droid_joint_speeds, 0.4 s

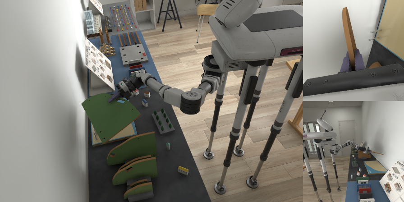R joints -60 105 90 122 -33 -82 -13, 838 67 242, 86 36 -36, -28 -27 -92, 10. Torso joints 593. Base. Camera 637 1021 1084, -2 -74 -68, -99 10 -8

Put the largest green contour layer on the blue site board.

[0.39, -0.26, 0.66, -0.04, 1.16, -0.03, -0.27, 1.00, 0.002, 0.000, 0.000, 0.000]
